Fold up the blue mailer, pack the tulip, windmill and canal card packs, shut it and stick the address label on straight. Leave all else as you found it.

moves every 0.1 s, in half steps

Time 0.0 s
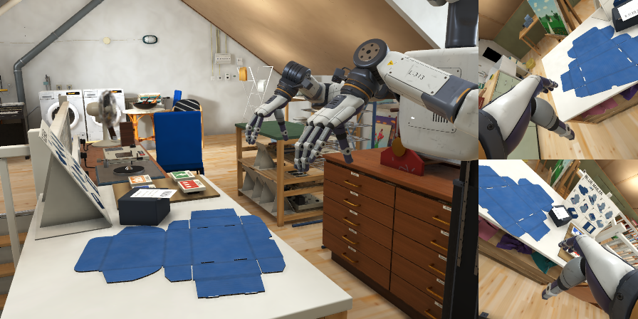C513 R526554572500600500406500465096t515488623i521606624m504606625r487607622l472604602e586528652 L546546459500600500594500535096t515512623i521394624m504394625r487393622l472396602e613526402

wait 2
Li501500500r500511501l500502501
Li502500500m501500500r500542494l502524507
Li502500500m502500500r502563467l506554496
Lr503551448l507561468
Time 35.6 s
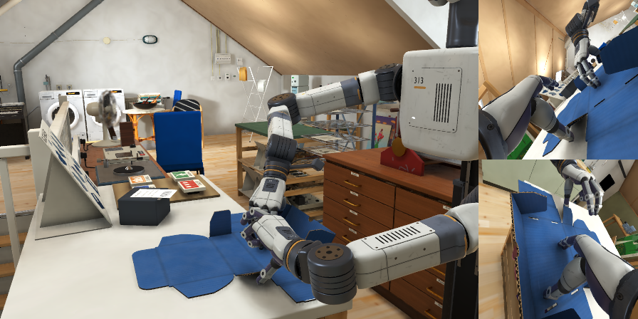C513 R521599488495600499465497406096t514489622i524606624m507607625r490541566l479539560e540533592 L509587444446561558517576437096t514514622i524394624m506394625r490460566l479461560e612559419

R499522506e498498494 L480466541482500488500t504496502
L477470548482496488500t503496501
L477480548483494490500
Rm499498502 L475492552483494490500t500499500
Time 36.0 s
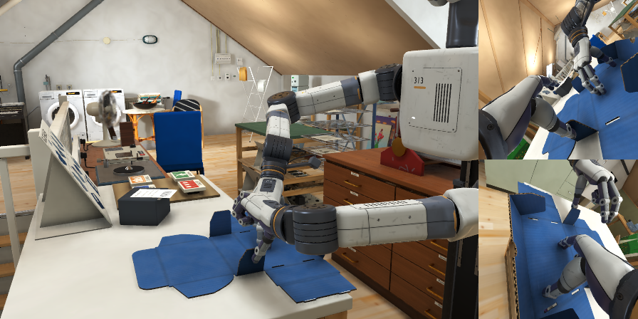C513 R521599489499600498465498406096t516491623i524606624m507607624r490541566l479539560e540532592 L505581454452573548524564427096t518511623i524394624m506394625r490460566l479461560e611556417

L475502554483494490500e483480500
L473512553480494489500t498499500
Rt501502500 L476524549480494489500
Rm499498501 L475534544480494489500t498498500
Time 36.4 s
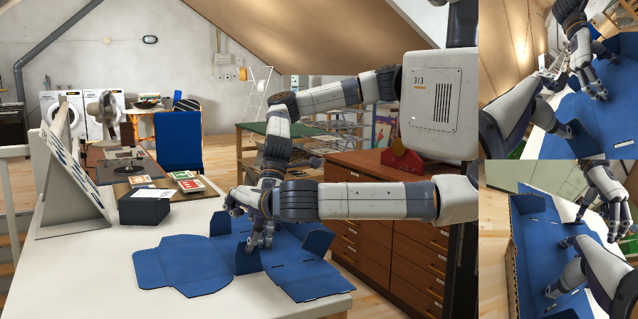C513 R521599488498600498465498406096t516491623i524606624m507607625r490540566l479539560e540532592 L501583464456582536531552420096t517512623i524394624m506394625r490460566l479461560e607552418

Rt501501500 L477540540482494488500
L480546534483496490500
Rm499498502 L484550526484496491500t499499500
L489534512489496495500t500498500
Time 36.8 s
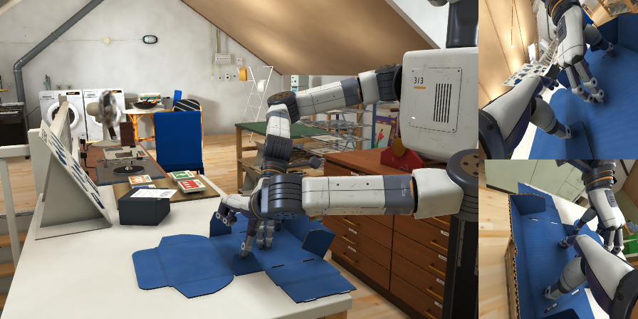C513 R521599488499600498465498406096t516490622i524606624m507607625r490540566l479539560e540532592 L498591471461589524537539416096t515510623i524394624m506394625r490460566l479461560e602550422

Rt501502501m498498502 Lt500497501
L497512500
Lt502496501
hold
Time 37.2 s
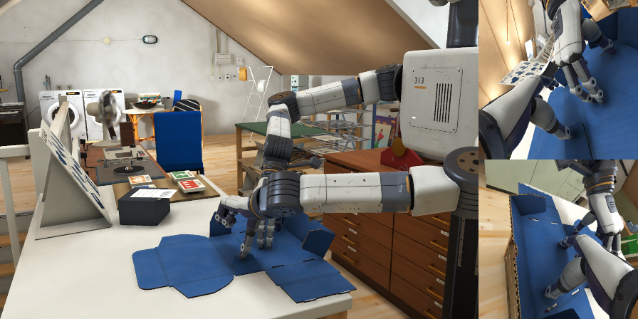C513 R521599488498600498465497406096t515491623i524606624m506607626r490541566l479539560e540532592 L498592471461590521538536415096t514511623i524394624m506394625r490460566l479461560e601549422

Rm499498501
L502498489497504500500t503497501
L509476474490508502500t503497501e508474473
L515466455479508505500
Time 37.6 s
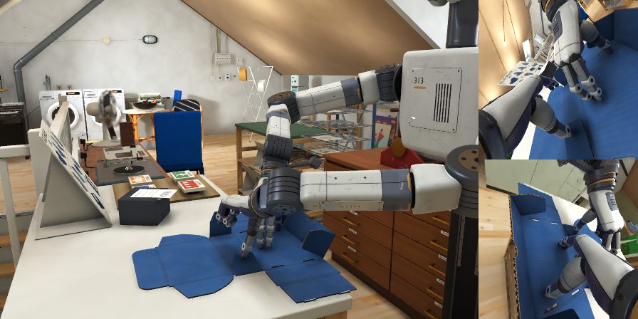C513 R521599488499600498465497406096t516490623i524606624m506606626r490540566l479539560e540532592 L499590469461590518536533413096t516508623i524394624m506394625r490460566l479461560e602547420

L525474441470506506500t501501500
L528496436466504507500t499504500
L528514436464502508500t499504499
L527526442465500510500
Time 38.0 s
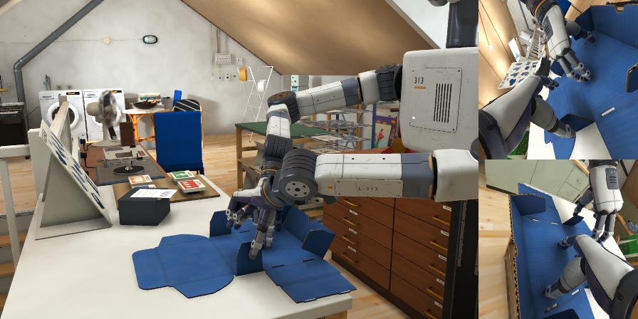C513 R521599488498600498465497406096t516490623i524606624m506606625r490541566l479539560e540532592 L504588457457590499532515407096t516511623i524394624m506394625r490460566l479461560e607541411

Rm499498500 L525530446467498509500t499501500e534480464
L518524460477498506500e522482475
Le511490488
Rt501502500 L499506496497500500500
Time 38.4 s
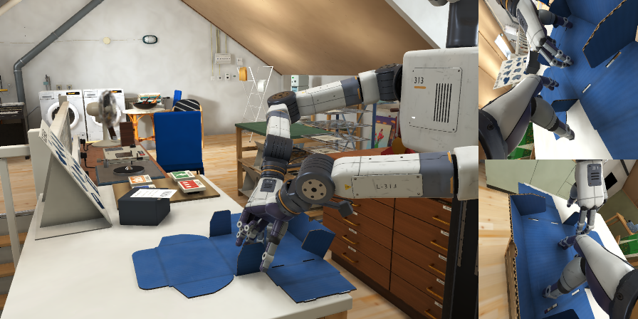C513 R521599488499600498465498406096t516490623i524606624m506606624r490540566l479539560e540532592 L509592448453587484533501406096t515512623i524394624m506394625r490460566l479461560e612538406

hold
Rm500498502
Rt501502501
Rm500497502 Lt502489502i497502501m498512501
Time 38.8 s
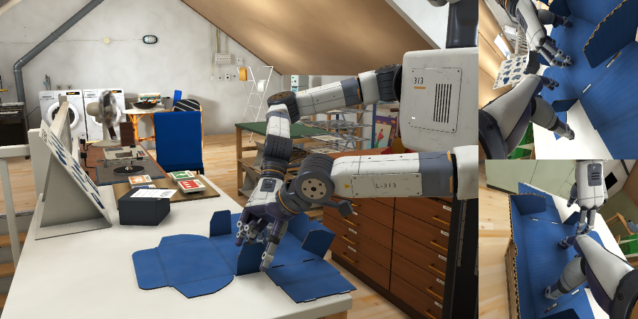C513 R521599488499600498465498406096t516491623i524606624m506607624r490541566l479539560e540532592 L508592448453587484533500406096t515512623i524394624m506394625r490460566l479461560e612538406

Rm499497502 Lt503481502m498518501
Lt504468502i497500500m497516501
Rt500502500 Lt504462499m498518498
Lt503469498m499518497
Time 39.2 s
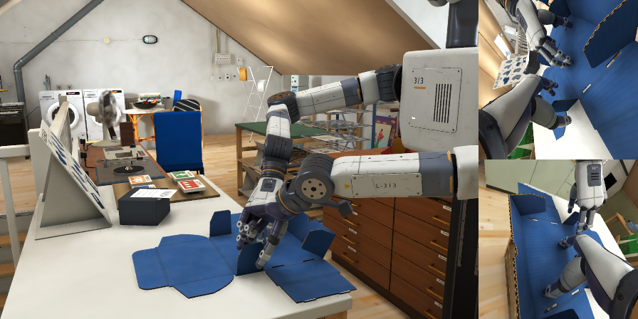C513 R521599488499600498465498406096t516490623i524606624m506606625r490540566l479539560e540532592 L508592448453587484533500406061t519480626i521395624m503414626r490460566l479461560e612538406

Lt503475497m501517497
Lm501514497
Lm501513497
Lm501513497
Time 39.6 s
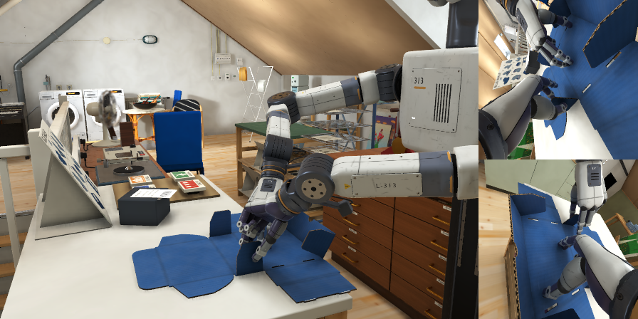C513 R521599488498600498465497406096t516490623i524606624m506607625r490540566l479539560e540532592 L508592448453587484533500406027t522457623i521394624m504434621r490460566l479461560e612538406

Lm501512497
Lt499499499m500512497
Lt498497498m500512496
Lt497494497m500510496
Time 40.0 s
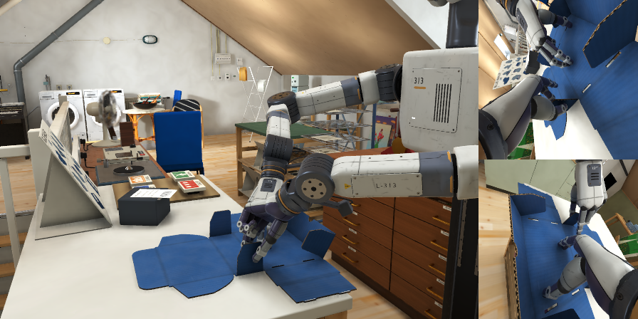C513 R521599488498600498465497406096t516490623i524606624m506607625r490540566l479539560e540532592 L508592448453587484533500406025t521460624i521394624m504446620r490460566l479461560e612538406

L497504500500500500500t496491495
R499524506 L504500502t496486494
R498528504505502497500 L513494505t496485493
R496530505m499497501 L524490510
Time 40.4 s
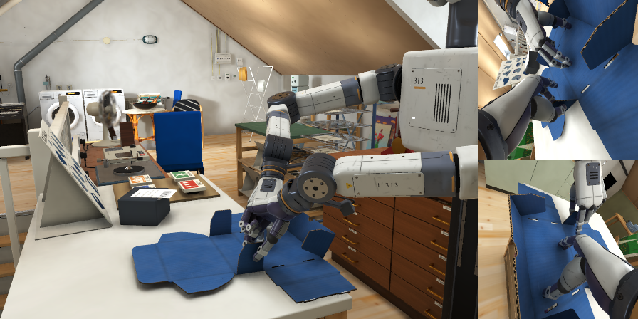C513 R521599488498600498465497406096t516490622i524606624m506606625r490541566l479539560e540533592 L509591448453587483533500406024t519460623i521394624m504447620r490460566l479461560e613537405

L530490511
L532494511
Rm498498502 L534498510
L534504510
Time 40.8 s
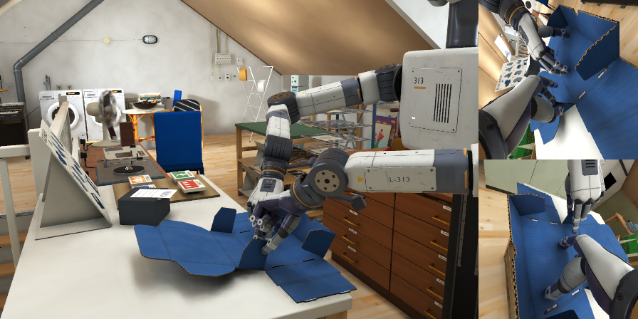C513 R521599488499600498465497406096t516489622i524606624m507605625r490541566l479539560e540533592 L516589450452586483533500406024t513458622i521394624m503445621r490460566l479461560e617536401

Rt499503501 L535510512
L532514511
Rm497499502 L532520511
L529524509
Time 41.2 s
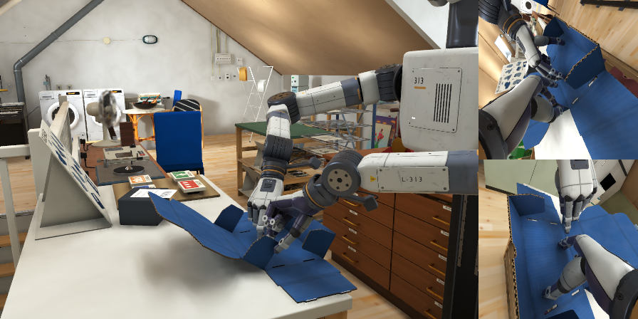C513 R521599488498600497465497406096t516489622i524606624m507605625r490541566l479539560e540533592 L522591452452586483533500406023t512458622i521394624m503445621r490460566l479461560e622537399

R499530508t499504501 L526528509
Rm497500501 L519528506
L510530503
Rt500503500 L504532499
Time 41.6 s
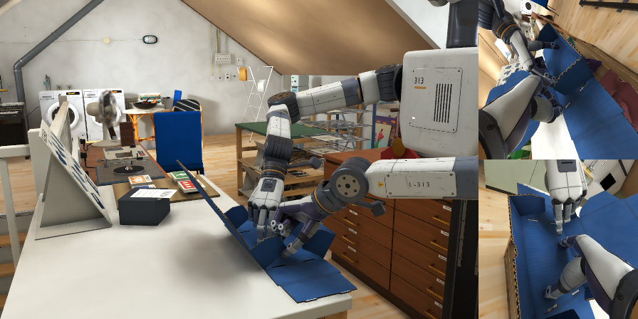C513 R521599488498600497465497406096t515490623i524606624m506606626r490540566l479539560e540533592 L526594454452586483533500406023t512458622i521394624m503445620r490460566l479461560e624538398

Rm498500501 L502532499
L499534496
Rt501503501 L495528496
L496522498
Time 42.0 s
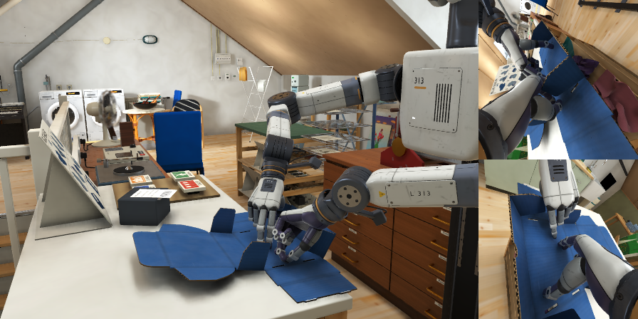C513 R521599488498600498465497406096t515490622i524606624m506607625r490540566l479539560e540533592 L527599454452586484533500406010t517447618i520394624m504451617r490460566l479461560e624540399

L496518498i502501501
Li504504502
Li507507503
Li508507503
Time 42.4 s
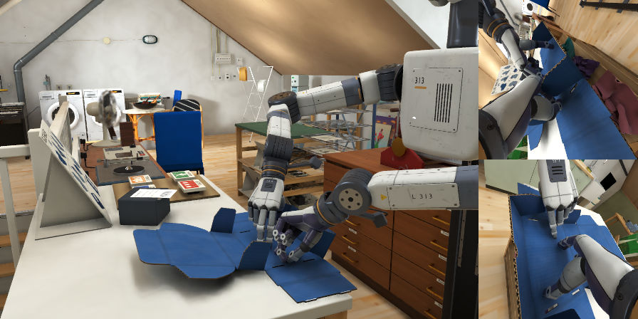C513 R521599488498600498465497406096t515490623i524606624m506607625r490541566l479539560e540533592 L527599454452586485533502406009t517446617i519394624m504452617r490460566l479461560e625541399

Li509507502
Li509504501
Rt502502501 L499518496i508503501
Li506507502
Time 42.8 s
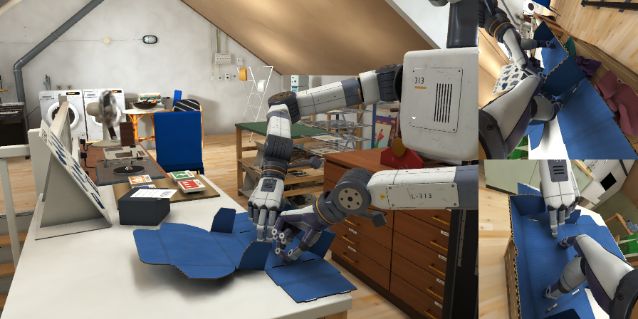C513 R521599488498600498465497406096t515490623i524606624m506607625r490540566l479539560e540533592 L526599454451586485533503406008t517446617i523395624m504452617r490460566l479461560e625541399

Li504508502
Rt502502500 Li503509502
Li501508502
hold
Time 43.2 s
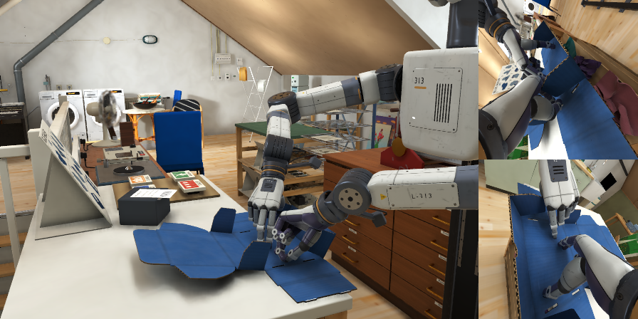C513 R521599488498600498465497406096t515490623i524606624m506607625r490541566l479539560e540533592 L526599454451586485533503406008t517446617i522395624m504452617r490460566l479461560e625541399

Rm498499501 Li500508502
Li501508503
hold
Li503508503
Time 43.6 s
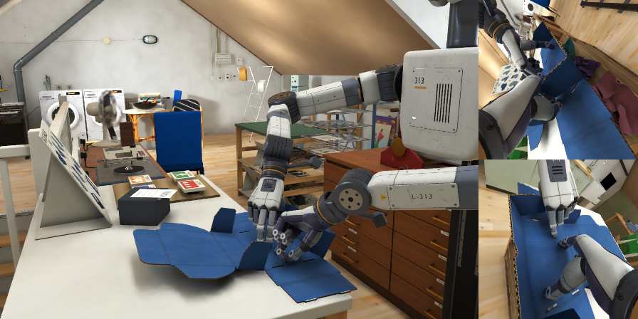C513 R521599488499600498465497406096t515490622i524606624m506607625r490540566l479539560e540533592 L527599455451586485533503406008t517446617i519396625m504452617r490460566l479461560e625541399

Li505508502
Rm498498501 Li506505502
Rt503501501 Li507504501
Li508505501
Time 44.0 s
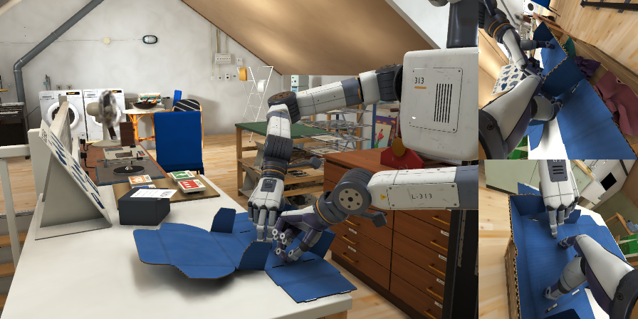C513 R521599488499600498465497406096t515490623i524606624m506606625r490540566l479539560e540533592 L527599454451586485533503406008t517446617i521395624m504452617r490460566l479461560e625541399

Li507506502
Li506508503
Rt503502500
Li504509503
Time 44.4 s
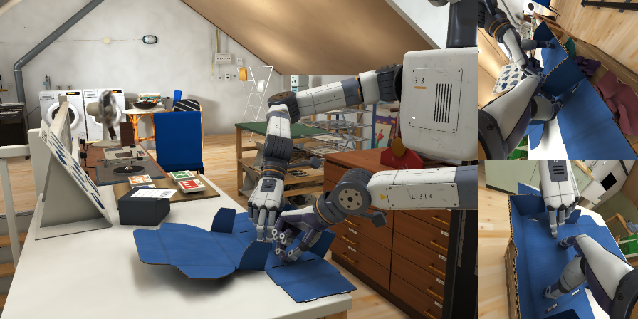C513 R521599488499600498465497406096t515490623i524606624m506606625r490541566l479539560e540533592 L526599454451586485533503406008t517446617i522396625m504452617r490460566l479461560e625541399

Li503507502
Li503503501
Li502501500
Li502501500
Rm498498502 Li502502501
